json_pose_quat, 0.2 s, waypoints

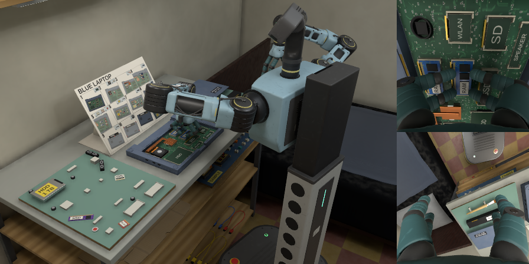R 298 -292 1043, 0 0 -100, 20 98 0, 112, tips 19 -66 131, 19 66 131, -19 66 131, -19 -66 131. L 436 143 833, 1 0 -100, -97 -26 -1, 18, tips 19 17 108, 19 -18 108, -19 -18 108, -19 17 108. Base. Camera -621 1084 1740, 61 -59 -53, -69 -72 0
{"right": {"position": [0.298, -0.292, 1.043], "rotation": [0.001, 0.099, 0.995, 0.000], "gripper": 0.112, "thumb": [0.019, -0.066, 0.131], "index": [0.019, 0.066, 0.131], "middle": [-0.019, 0.066, 0.131], "ring": [-0.019, -0.066, 0.131]}, "left": {"position": [0.436, 0.143, 0.833], "rotation": [0.002, -0.794, 0.608, -0.003], "gripper": 0.018, "thumb": [0.019, 0.017, 0.108], "index": [0.019, -0.018, 0.108], "middle": [-0.019, -0.018, 0.108], "ring": [-0.019, 0.017, 0.108]}, "base": [0.000, 0.000, 0.000]}

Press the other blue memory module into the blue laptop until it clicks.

{"right": {"position": [0.300, -0.292, 1.043], "rotation": [0.000, 0.099, 0.995, 0.000]}, "left": {"position": [0.436, 0.143, 0.819], "rotation": [0.000, -0.793, 0.609, 0.001], "gripper": 0.004, "thumb": [0.019, 0.012, 0.106], "index": [0.019, -0.009, 0.104], "middle": [-0.019, -0.009, 0.104], "ring": [-0.019, 0.009, 0.105]}}
